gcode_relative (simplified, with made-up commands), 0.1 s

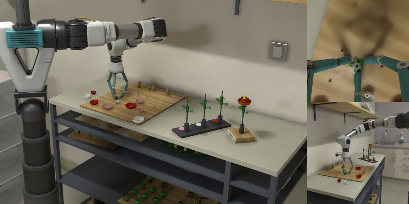R 457 -409 21, 0 0 -100, -78 -63 0, 31, tips 0 -23 200, 18 10 200, -19 11 199. Base. Camera -1778 -198 927, 91 -17 -39, -18 -98 1

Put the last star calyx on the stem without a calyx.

G91 G1 X-3.1 Y-2.0 Z6.4 A0.0 B0.0 C0.0 S29.3
